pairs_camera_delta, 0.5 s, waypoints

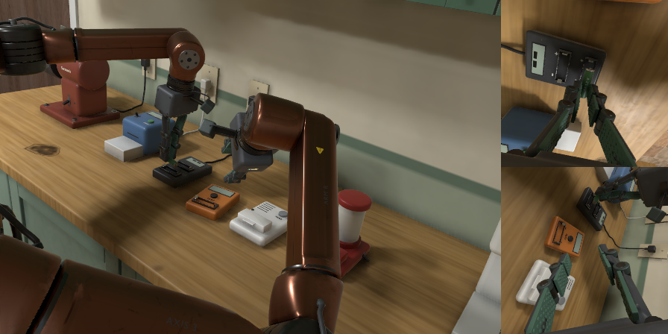R -42 -8 928, -28 23 93, -8 -97 21, 49. L -210 -38 1143, -25 82 52, -62 28 -73, 13. Camera 1468, 11 -89 -44

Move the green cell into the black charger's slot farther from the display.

R: position x=+0 y=+0 z=+0 rotation rx=+0.0 ry=-0.1 rz=+0.0 | L: position x=+0 y=+8 z=+4 rotation rx=+0.1 ry=+0.0 rz=-0.1 grip=-13
